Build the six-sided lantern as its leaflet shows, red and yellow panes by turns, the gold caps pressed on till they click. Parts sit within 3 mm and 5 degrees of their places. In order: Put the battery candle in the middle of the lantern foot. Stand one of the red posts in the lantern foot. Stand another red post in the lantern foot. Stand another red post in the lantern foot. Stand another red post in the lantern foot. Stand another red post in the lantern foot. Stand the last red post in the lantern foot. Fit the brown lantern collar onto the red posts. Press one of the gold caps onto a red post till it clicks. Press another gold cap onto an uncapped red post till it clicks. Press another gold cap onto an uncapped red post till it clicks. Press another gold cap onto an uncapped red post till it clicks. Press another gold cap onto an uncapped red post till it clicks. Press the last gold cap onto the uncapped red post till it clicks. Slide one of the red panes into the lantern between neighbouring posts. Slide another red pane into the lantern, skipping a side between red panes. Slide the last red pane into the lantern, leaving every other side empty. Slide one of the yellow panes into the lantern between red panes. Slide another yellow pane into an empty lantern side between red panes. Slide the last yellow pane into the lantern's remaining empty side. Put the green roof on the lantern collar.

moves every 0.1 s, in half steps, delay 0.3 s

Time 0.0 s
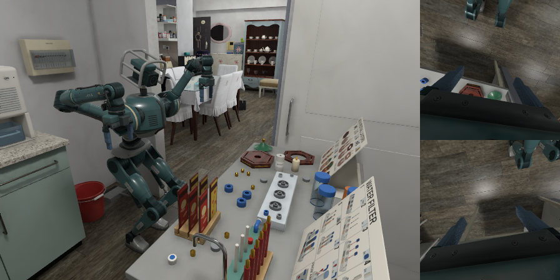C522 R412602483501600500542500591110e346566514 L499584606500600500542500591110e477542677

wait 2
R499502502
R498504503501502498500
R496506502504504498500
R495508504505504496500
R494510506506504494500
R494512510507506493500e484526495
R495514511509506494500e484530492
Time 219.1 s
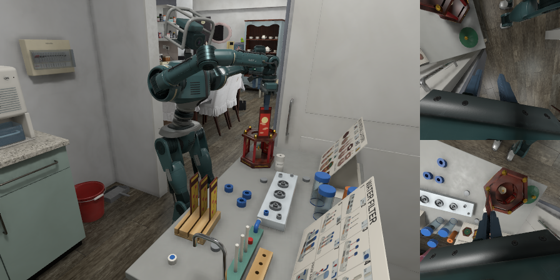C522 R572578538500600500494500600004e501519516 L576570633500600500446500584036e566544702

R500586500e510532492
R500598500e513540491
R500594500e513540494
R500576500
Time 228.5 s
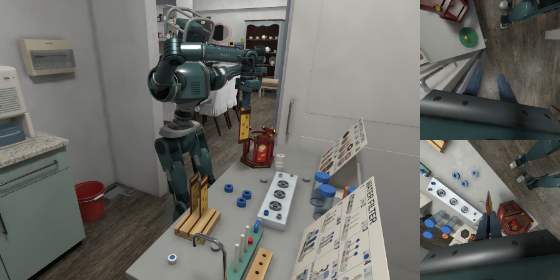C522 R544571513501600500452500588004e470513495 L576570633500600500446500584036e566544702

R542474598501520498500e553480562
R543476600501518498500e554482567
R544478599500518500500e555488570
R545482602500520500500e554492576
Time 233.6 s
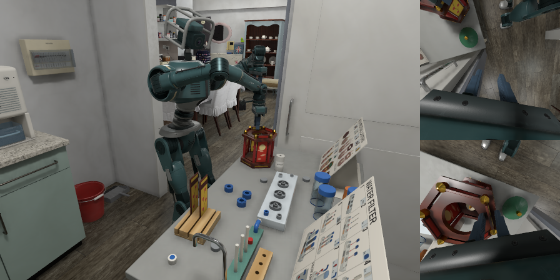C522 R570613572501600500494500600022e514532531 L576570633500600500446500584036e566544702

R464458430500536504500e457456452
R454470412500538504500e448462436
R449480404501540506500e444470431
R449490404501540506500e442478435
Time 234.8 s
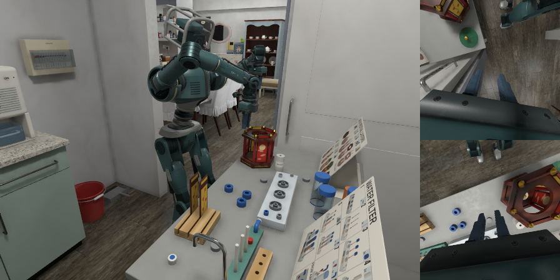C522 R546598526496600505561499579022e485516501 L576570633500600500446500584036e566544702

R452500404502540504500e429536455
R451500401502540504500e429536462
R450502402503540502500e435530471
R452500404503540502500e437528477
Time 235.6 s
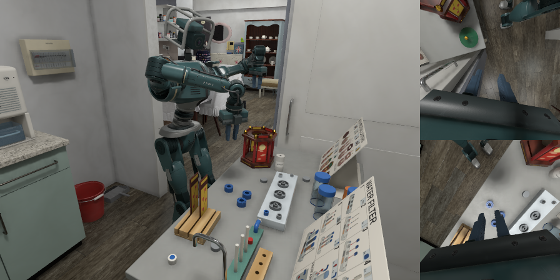C522 R525598486497599513594499533022e455528483 L576570633500600500446500584036e566544702

R452502404502540501500
R454502405503538499500
R452504404503538499500
R452508404503540499500
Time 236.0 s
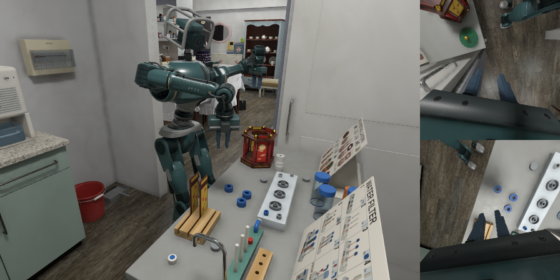C522 R515598466500599516600499505022e446534481 L576570633500600500446500584036e566544702

R454514405503540499500
R461522416503536499500
R468530430503532499500
R481536455500522500500
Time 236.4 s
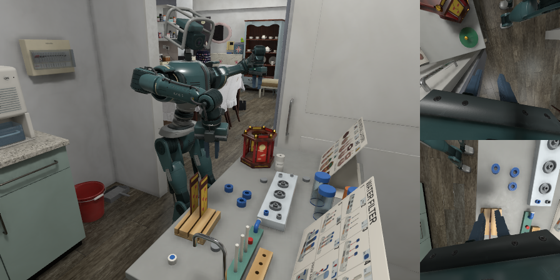C522 R505599446506598518597499477022e442538480 L576570633500600500446500584036e566544702

R491536480500510500500
R499532494500504500500
R500520500
R500510500
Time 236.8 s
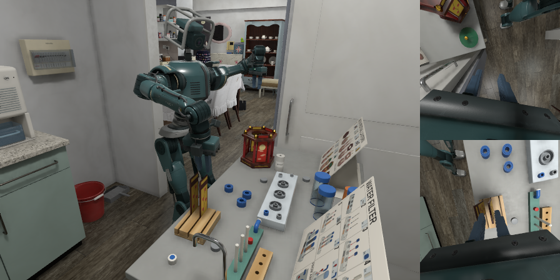C522 R499606433510598519591499458022e445543479 L576570633500600500446500584036e566544702

hold
hold
hold
hold
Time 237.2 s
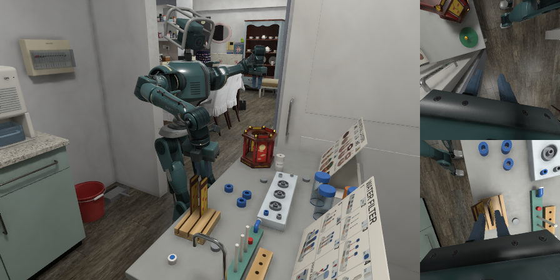C522 R499610433510598519590499457022e445545479 L576570633500600500446500584036e566544702

hold
R500516500500502500500
R501530498500504500500
R501532498
R500522500
R500510500
hold
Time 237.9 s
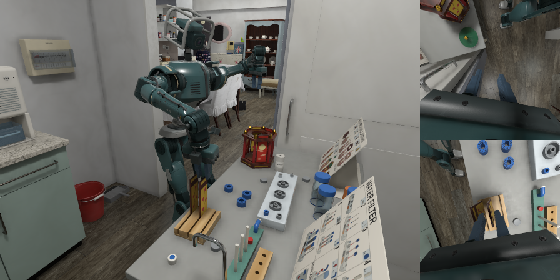C522 R499613433510598519590499456022e445546478 L576570633500600500446500584036e566544702

hold
R500500500500500500478
hold
hold
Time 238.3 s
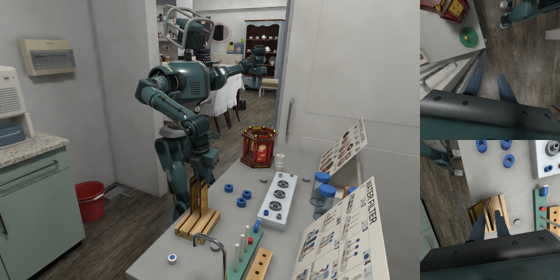C522 R499615433510598519590499456022e446548478 L576570633500600500446500584036e566544702

hold
hold
hold
hold
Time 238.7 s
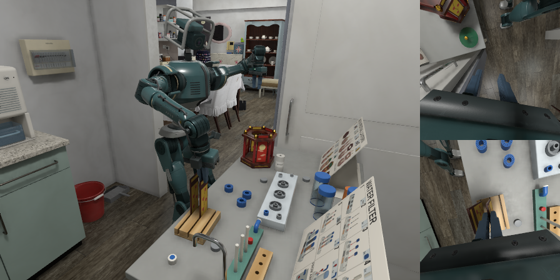C522 R499615433510598519590499456004e446548478 L576570633500600500446500584036e566544702

hold
R500480500
R500458500e496476502
R506440506
R511436516
R529438537
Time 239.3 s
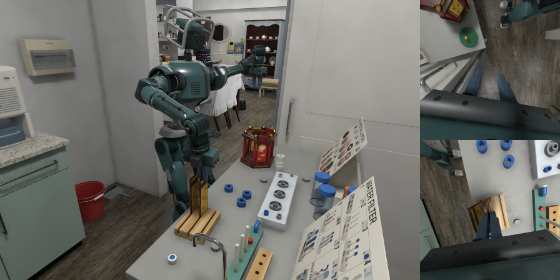C522 R499613433510598519590499456004e446547478 L576570633500600500446500584036e566544702

R544444558
R558450577
R563456584e506468506
R566462587
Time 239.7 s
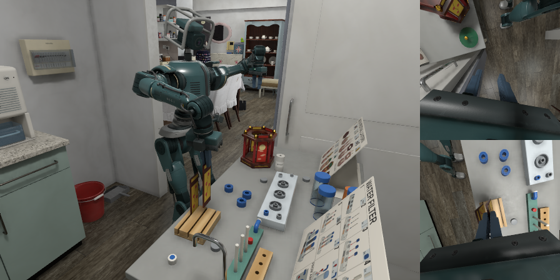C522 R503600438510598519590499456004e444541479 L576570633500600500446500584036e566544702

R566464587
R567468589
R568468590e534474510
R567470589e542470512
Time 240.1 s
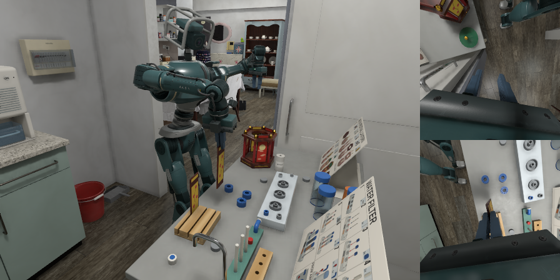C522 R516592455510598519590499456004e444535480 L576570633500600500446500584036e566544702

R568470590e548472514
R568472588e550478515
R568472588e554476520
R568470590e558474525
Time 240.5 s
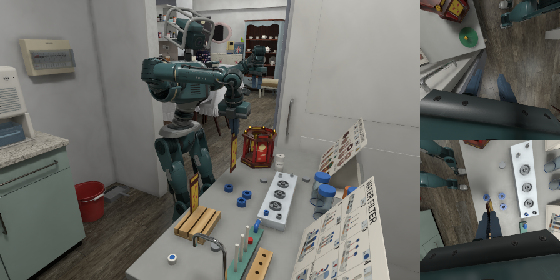C522 R530585474510598519590500456004e451530482 L576570633500600500446500584036e566544702

R568468590e562474530
R567468589e562476532
R567470589
R568472588
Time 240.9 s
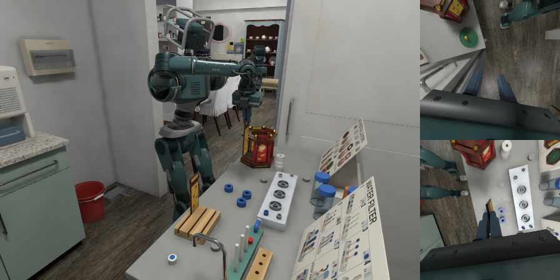C522 R544579493509598519590500456004e463524486 L576570633500600500446500584036e566544702

R569472589
R568470590e569482555
R567472589e568482562
R567474589
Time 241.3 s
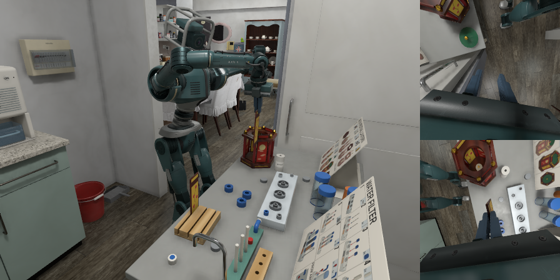C522 R558573511509598519590500456004e477520494 L576570633500600500446500584036e566544702

R568478590
R568484590
R566492587
R553508569
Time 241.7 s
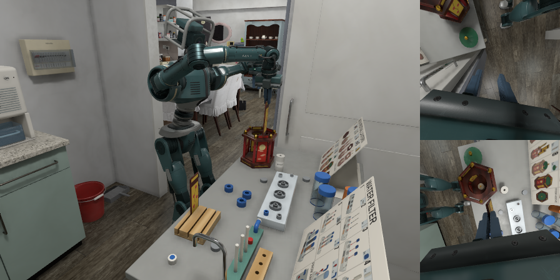C522 R572567530509598519590500456004e492517506 L576570633500600500446500584036e566544702

R537522547e534514547
R518532523499502497500
R506534509
R502526501
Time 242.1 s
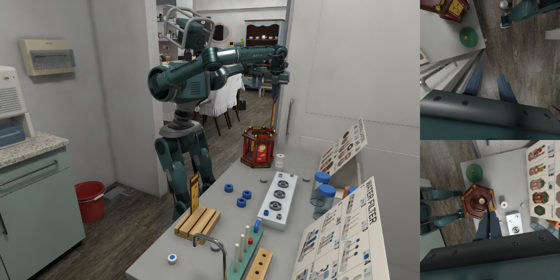C522 R585567546509598519590500456004e505521522 L576570634500600500446500584036e566544702

R501516498
hold
hold
hold
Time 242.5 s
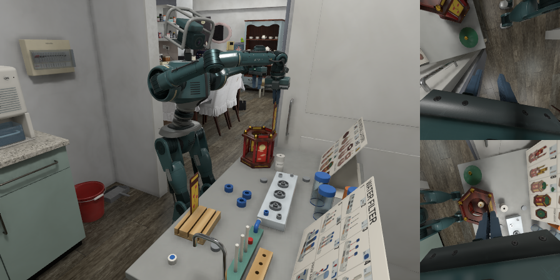C522 R586573548510598519590499455004e507523523 L576570633500600500446500584036e566544702

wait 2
R499504502
R499512502501500503500
R497520501
R500522500
R500514500
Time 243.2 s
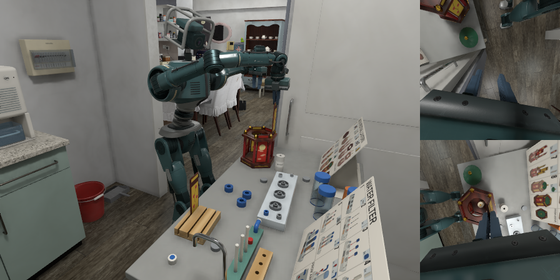C522 R586574548510598519590499455004e507523523 L576570633500600500446500584036e566544702

R500512500
hold
R500512500500500500500
hold
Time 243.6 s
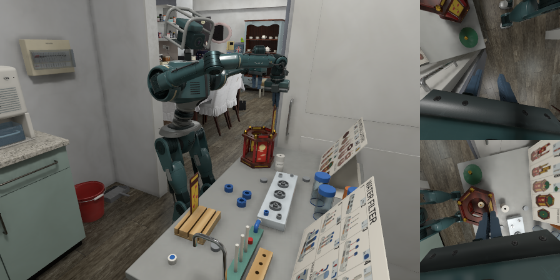C522 R586576548509598519589500455004e508524523 L576570634500600500446500584036e566544702

hold
R503502499
R503494499
R503488499
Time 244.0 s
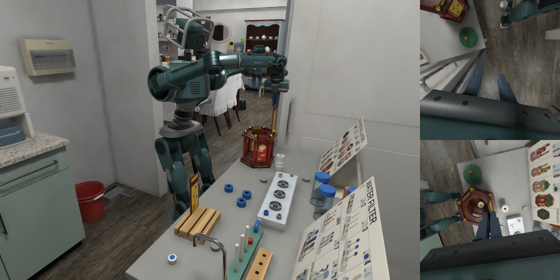C522 R586576548510598519589500455004e507524522 L576570634500600500446500584036e566544702

R500482500
hold
hold
R500500500
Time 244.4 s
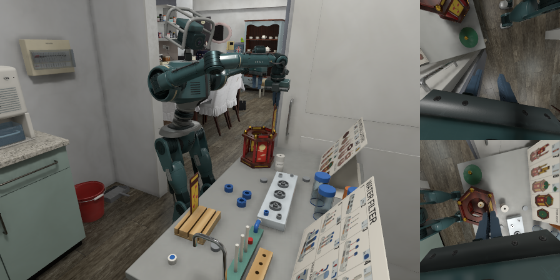C522 R586574548510598519589500455004e508524523 L576570633500600500446500584036e566544702

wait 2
R500506500
R501512498
R501518498
R500522500
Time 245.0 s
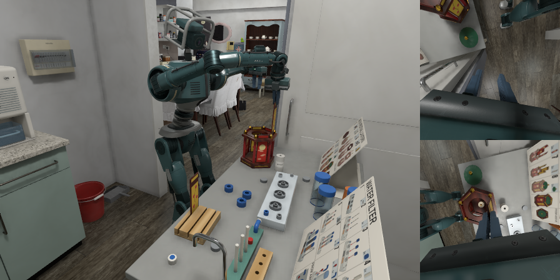C522 R586573548510598519590500455004e507523523 L576570633500600500446500584036e566544702

hold
R500506500
hold
hold
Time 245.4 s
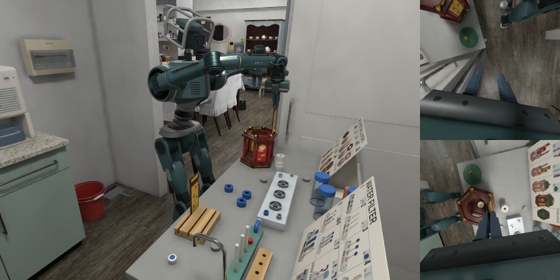C522 R586576548509598519590500455004e508525522 L576570633500600500446500584036e566544702

hold
R500520500
R500544500e502512494
R500572500e504524490
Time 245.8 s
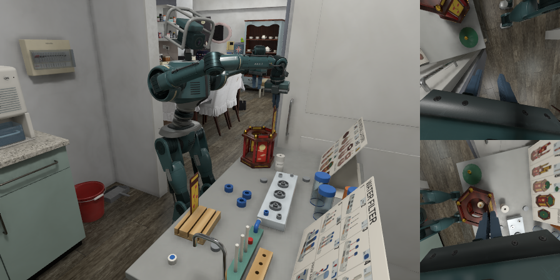C522 R586577548510598519589500455004e508525522 L576570633500600500446500584036e566544702

R500586500e506532490
R500596500
R500592500
R500578500
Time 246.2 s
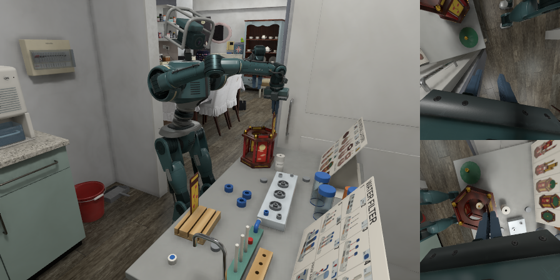C522 R586588548509598519589500455004e508528521 L576570633500600500446500584036e566544702

R500562500
R500544500
R500534500
R500528500
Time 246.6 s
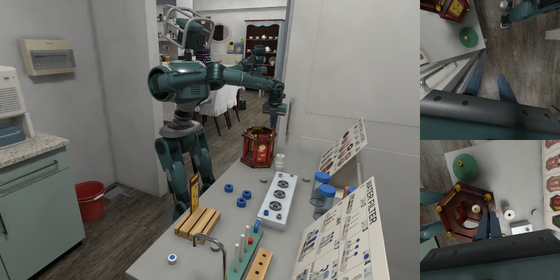C522 R587605548509598519589500455004e510537519 L576570633500600500446500584036e566544702

R500526500e502508504
R500516500
hold
hold
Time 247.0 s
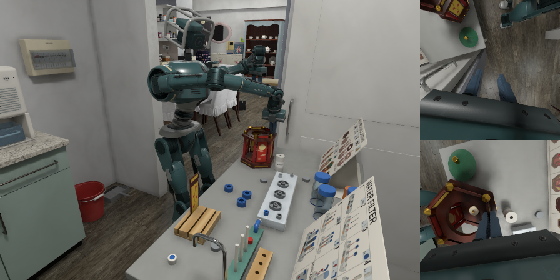C522 R587613548510598519589500455004e511541519 L576570633500600500446500584036e566544702

R498500499500500500518
hold
R500500500
hold
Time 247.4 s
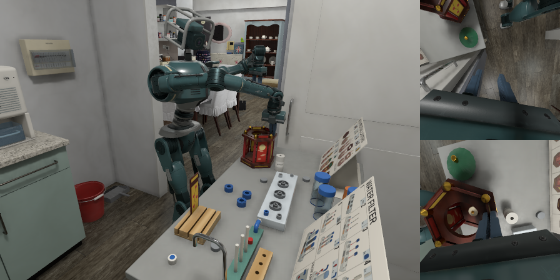C522 R587614548510598519589500455004e511542519 L576570633500600500446500584036e566544702

hold
hold
R500490500
R500472500
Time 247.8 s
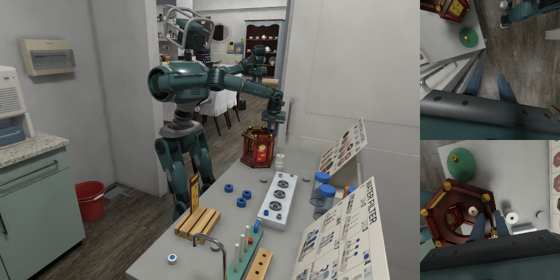C522 R587614548510598519589500455022e511541519 L576570633500600500446500584036e566544702

R494460494
R485460483497500501500
R470466465
R453474444497498501500e458464450
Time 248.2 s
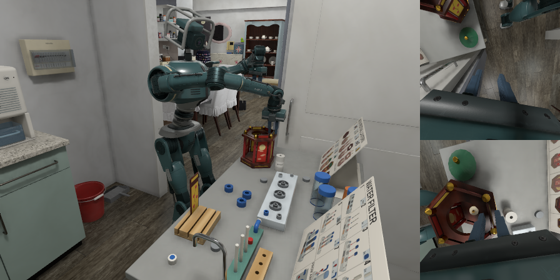C522 R587610548510598519589500455022e511540519 L576570633500600500446500584036e566544702

R438482426496500502500e446464440
R431488419496500502500e438470437
R427492416498500503500e432476438
R427496416498498503500
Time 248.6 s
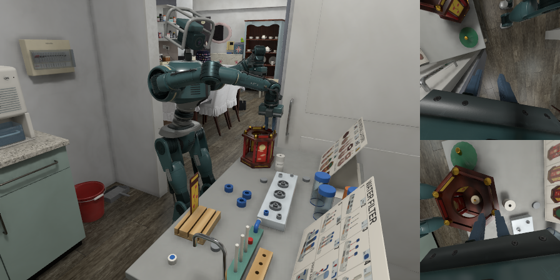C522 R579604539509598517590499456022e505534512 L576570633500600500446500584036e566544702

R427498414495498504500
R426502415495500504500
R427500416496500502500
R427500416496500502500e427494461
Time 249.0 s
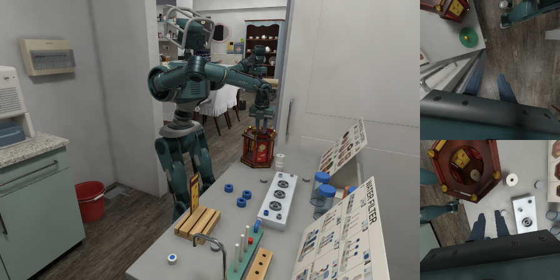C522 R564602522508599515590499456022e491528499 L576570633500600500446500584036e566544702

R427500414495500504500e428492469
R427500416495500504500
R427500416496498502500e421520467
R427500414496498502500
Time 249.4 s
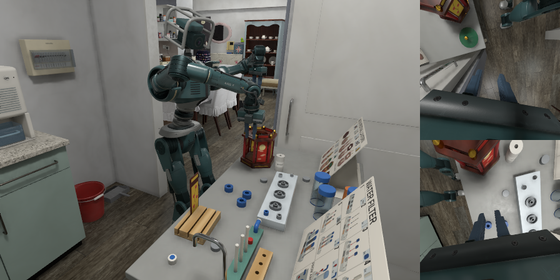C522 R549602504507599511590499456022e476527490 L576570633500600500446500584036e566544702

R427502414495500504500
R428500415
R429500417496500502500e431526485
R426500415494500501500
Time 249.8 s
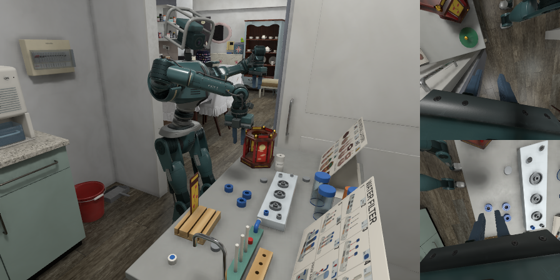C522 R533602486505599509590499457022e460530483 L576570633500600500446500584036e566544702

R426502415493500503500
R427500414
R428500415496500502500
R428502415496500502500
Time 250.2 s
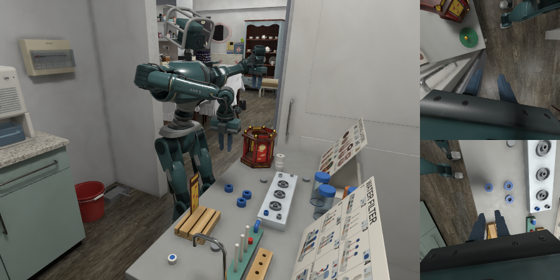C522 R518603469504600505590499457022e445535480 L576570633500600500446500584036e566544702

R428506415495498504500
R431508419495498504500
R439510431496500502500
R453514447496500502500
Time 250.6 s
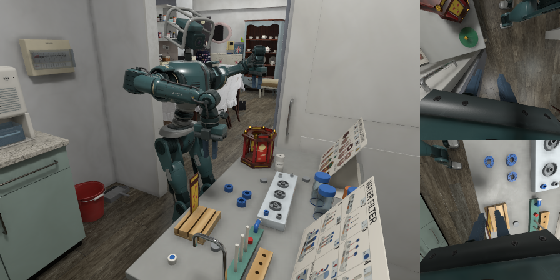C522 R503603451502600503590499457022e435538480 L576570633500600500446500584036e566544702

R472522466
R486528484497500501500
R496526495
R500518500
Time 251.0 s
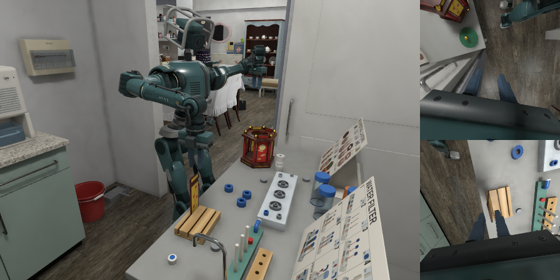C522 R491605438501600501591500458022e430541480 L576570633500600500446500584036e566544702

hold
hold
hold
R500500500
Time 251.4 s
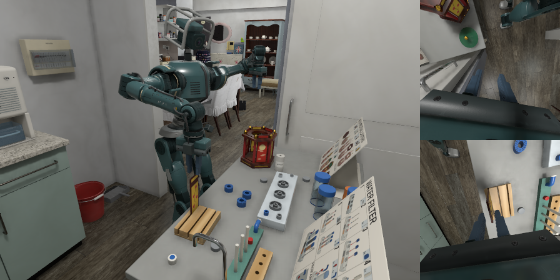C522 R490610437501600500590499457022e430543480 L576570633500600500446500584036e566544702

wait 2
R500516500500502500500
R500530500
R500532500
R500522500
R500510500
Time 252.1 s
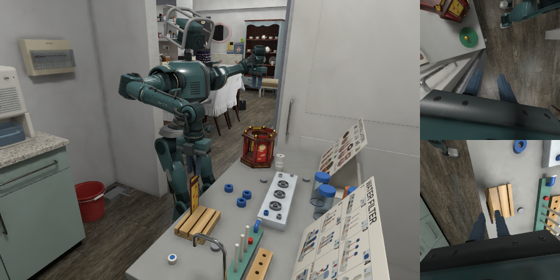C522 R491611437501600500590499457022e430544480 L576570633500600500446500584036e566544702

hold
hold
R500500500500500500478
hold
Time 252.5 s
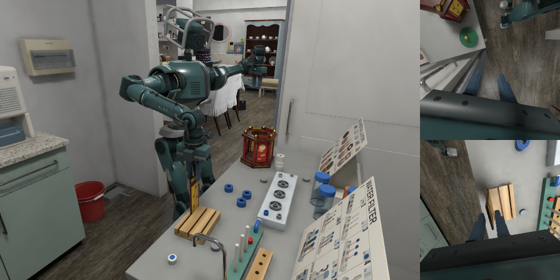C522 R490616437501600500590499457022e431545480 L576570633500600500446500584036e566544702

hold
hold
hold
hold
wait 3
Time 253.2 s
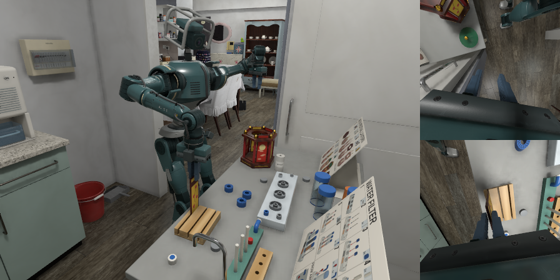C522 R490616437501600500590499457006e431545480 L576570633500600500446500584036e566544702

hold
R500480500
R501460503
R503444507500498500500
R508440514500494500500
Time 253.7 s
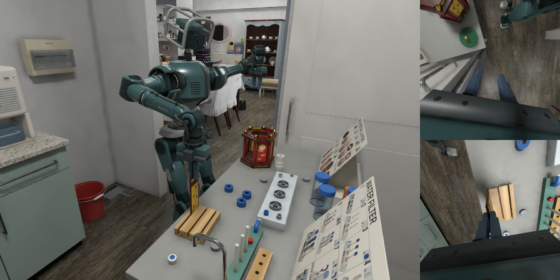C522 R490616437501600500590499457004e431545480 L576570633500600500446500584036e566544702

R523440536500486500500e498476503
R536444558502480501500
R547450575502478501500
R553456585500476500500
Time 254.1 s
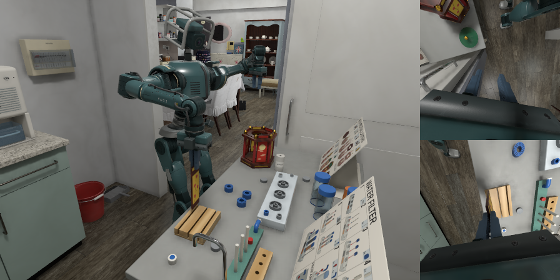C522 R492604439501600500591499459004e429543480 L576570633500600500446500584036e566544702

R556464592500476500500
R557466593501476498500e528474501
R556468592503474499500e534472502
R557470593502474501500e541474502
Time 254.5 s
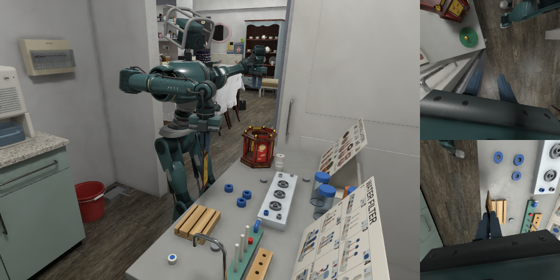C522 R502594455501600499597499475004e430538481 L576570633500600500446500584036e566544702

R556472595502476501500e547474504
R558472596500476500500e553472505
R557472593500476500500e556470509
R557472593501476498500
